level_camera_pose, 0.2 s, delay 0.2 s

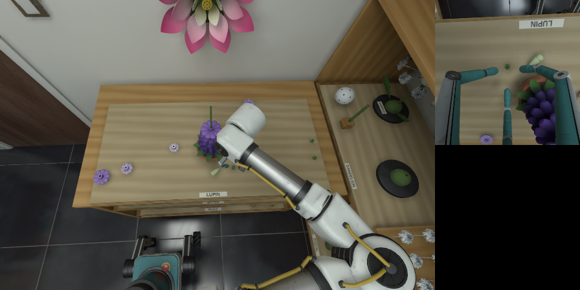R 83 735 258, 0 100 -1, -87 0 49, 51, tips 0 -28 199, 30 17 200, -29 17 199. Base. Camera 1587, 2 91 40, 100 -2 0
R521684314500600499413500549051t500500500i500500500m500500500 B500500500

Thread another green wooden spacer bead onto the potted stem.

R521690314500600500415500552028t500510499i489494499m510494499
